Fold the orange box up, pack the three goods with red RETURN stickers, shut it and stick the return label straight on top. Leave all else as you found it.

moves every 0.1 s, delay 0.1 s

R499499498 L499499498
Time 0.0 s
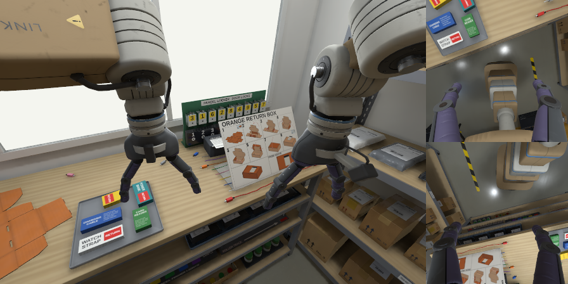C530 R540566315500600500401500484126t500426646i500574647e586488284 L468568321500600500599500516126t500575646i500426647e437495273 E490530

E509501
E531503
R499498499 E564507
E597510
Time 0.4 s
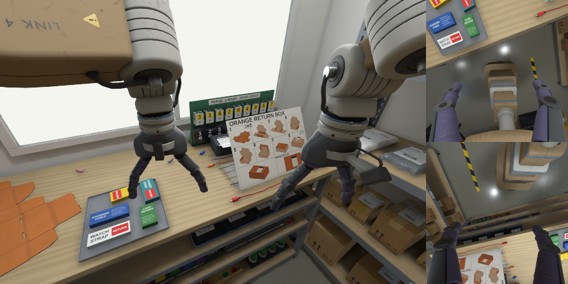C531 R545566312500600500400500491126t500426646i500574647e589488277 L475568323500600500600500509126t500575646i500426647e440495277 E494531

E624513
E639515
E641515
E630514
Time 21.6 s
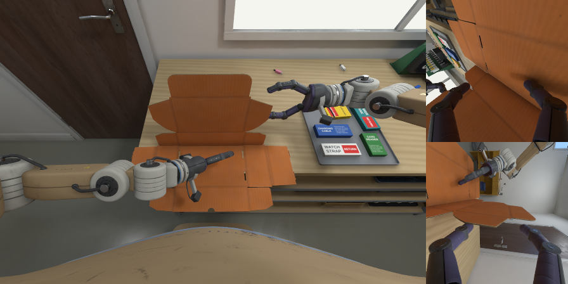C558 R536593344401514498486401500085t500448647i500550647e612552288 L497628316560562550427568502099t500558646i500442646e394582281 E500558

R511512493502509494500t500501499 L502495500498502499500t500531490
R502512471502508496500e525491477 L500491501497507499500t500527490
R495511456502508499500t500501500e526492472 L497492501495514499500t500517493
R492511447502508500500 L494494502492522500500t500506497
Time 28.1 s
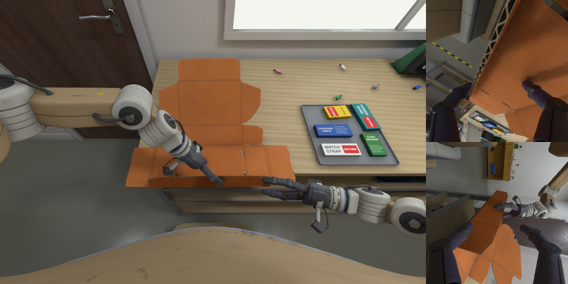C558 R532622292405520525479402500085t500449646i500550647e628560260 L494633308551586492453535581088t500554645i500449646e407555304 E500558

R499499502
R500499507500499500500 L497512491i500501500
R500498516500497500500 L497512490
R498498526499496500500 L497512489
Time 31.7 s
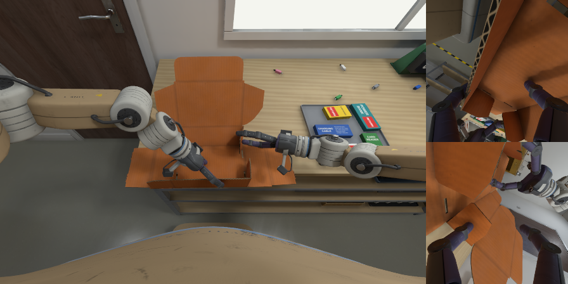C558 R517617329407520530471408473085t500449646i500550647e614563279 L494632307551586492454535582093t500558645i500448646e407556304 E500558

R479504507495501502500
R487503505497501501500
R495501502
hold
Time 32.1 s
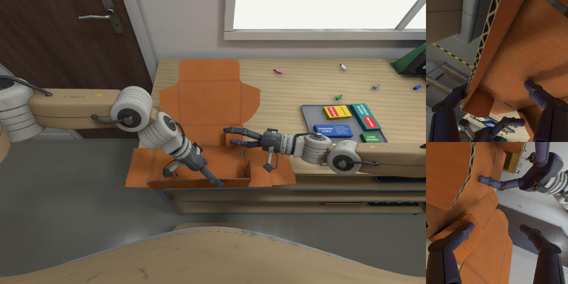C558 R509619332407520530473406478083t500450646i500550647e608566283 L494632307551586492454535582093t500558645i500448646e407556303 E500558

R499499499500500500500
hold
Rt500499500
R502499498
R509500494
R520501488t500498500
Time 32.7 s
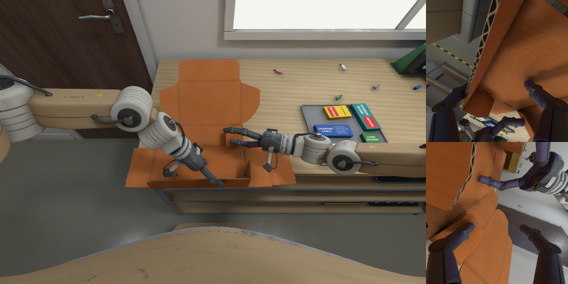C558 R510619332407520530473406479083t500450646i500550647e608566283 L494632307551586492454535582093t500558645i500448646e407556303 E500558

R532502481
R540503476499500500500
R542503473498500501500
R541502469496500501500t500501500
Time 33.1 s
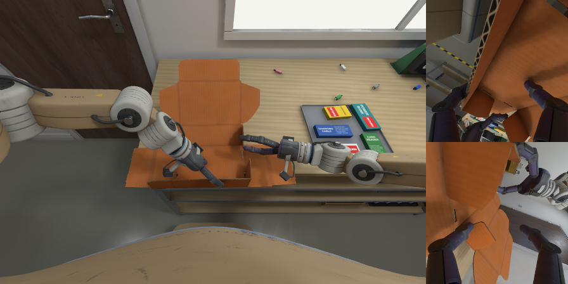C558 R523620324407520531473406479085t500449646i500550647e617564275 L494632307551586492454535582093t500558645i500448646e407556304 E500558

R538502465493501501500
R535501464491502502500
R534501462489502502500e517485475
R534504463487503503500
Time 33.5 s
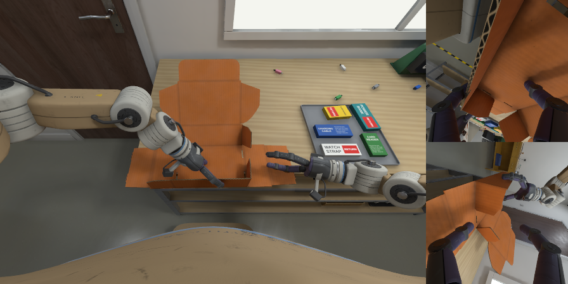C558 R540622310407522531474404489084t500449646i500550647e627558262 L494632307551586492454535582093t500558645i500448646e407556304 E500558

R533509466486504504500
R529517470486505504500
R524527476487505503500
R516537485491503502500
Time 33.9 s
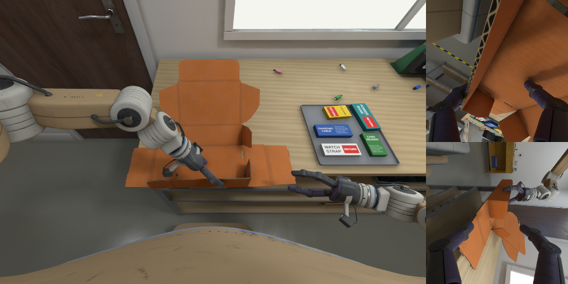C558 R555626295408523532479403511084t500449646i500550647e631555253 L494632307551586492454535582093t500558645i500448646e407556304 E500558

R508547492496502501500
R503551497
R500550500
R499543505
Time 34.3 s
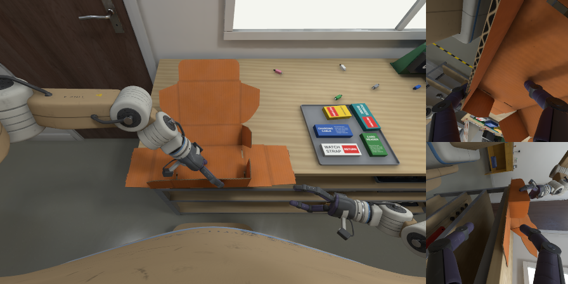C558 R560646291408524533482404519084t500449646i500550647e624571252 L494632307551586492454535582093t500558645i500448646e406556304 E500558

R498529514
R497511521
R496492522
R495475517
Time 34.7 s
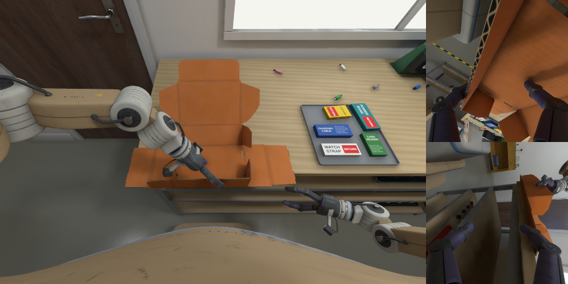C558 R560659297409524533482403519084t500449646i500550647e611586251 L494632307551586492454535582093t500558645i500448646e407556304 E500558

R493460509
R488452503e530454516
R482451500i500501500
R476453502501499500500
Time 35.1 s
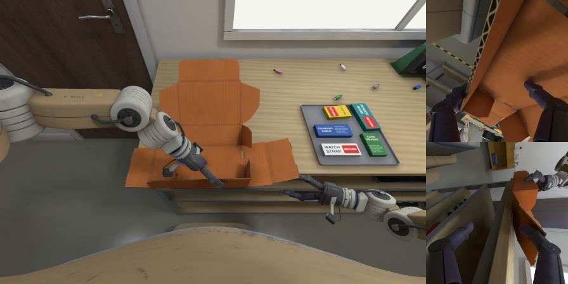C558 R556644302409524533481404519083t500449646i500549647e622571258 L494632307551586492454535582093t500558645i500448646e407556304 E500558

R470458506504497500500i500502500
R468467514509495501500
R468476525515493501500i500503500
R470485534519491500500
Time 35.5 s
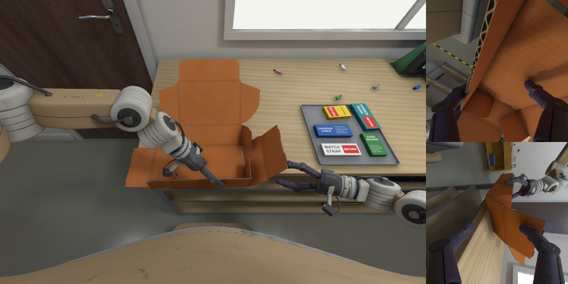C558 R545627305408522532481403512083t500449646i500549647e627559261 L494632307551586492454535582093t500558645i500448646e407556304 E500558

R472492541522490500500i500503500
R474496545524490500500t500496500i500507499
R475498546524491500500i500507499
R477499542523492499500
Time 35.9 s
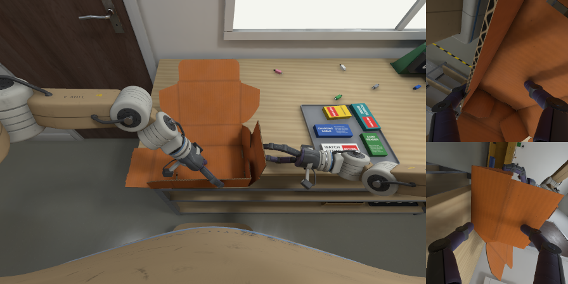C558 R533623322404513524482404478087t500449646i500552647e617565274 L494632307551586492454535582093t500558645i500448646e407556304 E500558

R480500536522494498500i500503500
R485500527519496497500
R491500516514498498500i500499501
R494499509509499498500i500497501
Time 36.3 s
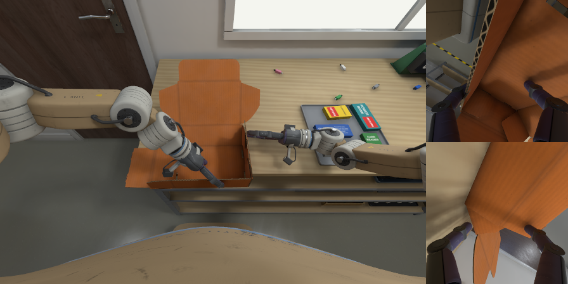C558 R526623338402508517484417447097t500446646i500559646e602573283 L494632307551586492454535582093t500558645i500448646e407556303 E500558

Ri500495501
Ri500493501
Ri500492501
Ri500491501
